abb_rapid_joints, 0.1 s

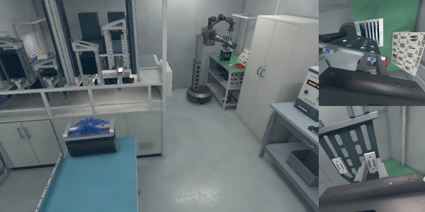R joints 67 40 -96 119 12 -6 -115, 498 17 398, 31 95 -1, 95 -31 0, 28. L joints 134 3 -114 88 -71 44 65, 507 50 525, 0 0 -100, 95 -31 0, 23. Torso joints 943. Base. Camera -1267 -3737 1252, 8 86 -51, 99 -10 -1
T_ROB_R: MoveAbsJ [67.2,39.6,-95.7,118.7,11.9,-5.6,-115.1], vmax, fine, tool0;
T_ROB_R: g_MoveTo 27.7;
T_ROB_L: MoveAbsJ [133.8,3.2,-113.7,88.3,-70.9,44.2,65.0], vmax, fine, tool0;
T_ROB_L: g_MoveTo 23.3;
Set_torso [943.4];
Set_base [0.0,0.0,0.0];

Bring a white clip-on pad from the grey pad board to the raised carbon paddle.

T_ROB_R: MoveAbsJ [67.2,39.0,-95.6,118.5,11.8,-6.1,-115.1], vmax, fine, tool0;
T_ROB_R: g_MoveTo 0.0;
T_ROB_L: MoveAbsJ [133.8,3.1,-113.8,88.2,-71.0,44.5,64.9], vmax, fine, tool0;
T_ROB_L: g_MoveTo 0.4;
Set_base [0.1,0.0,0.0];
